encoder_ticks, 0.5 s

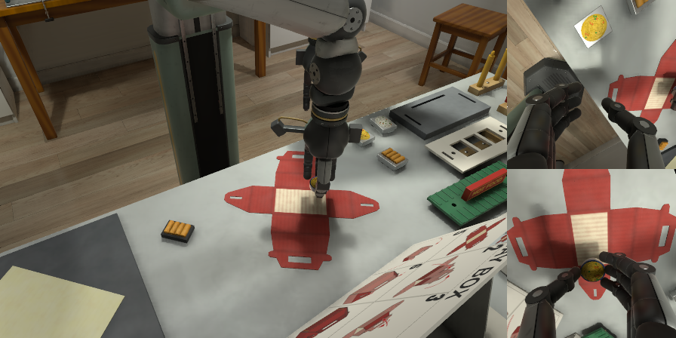R joints 98 9 -114 90 -68 8 27, 517 -17 63, -1 -1 -100, -81 59 0, 35, tips 0 -25 144, 23 20 146, 0 27 147, -23 20 146. L joints 102 31 -116 143 -67 -18 -18, 336 112 83, 14 -10 -98, 80 -58 17, 30, tips 0 25 145, 23 -23 147, 0 -23 146, -23 -22 147. Torso joints 704. Base. Camera 921 -387 577, -65 36 -67, 51 86 -2
3163,2151,756,3069,1271,2139,2351,35,0,-25,144,23,20,146,0,27,147,-23,20,146,3211,2396,731,3675,1288,1838,1838,30,0,25,145,23,-23,147,0,-23,146,-23,-22,147,704,0,0,2048

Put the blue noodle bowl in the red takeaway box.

3152,2152,751,3067,1280,2128,2349,20,0,-19,143,23,21,146,0,18,145,-23,21,146,3211,2397,731,3675,1289,1838,1837,30,0,25,145,23,-24,146,0,-23,146,-23,-23,147,704,0,0,2048
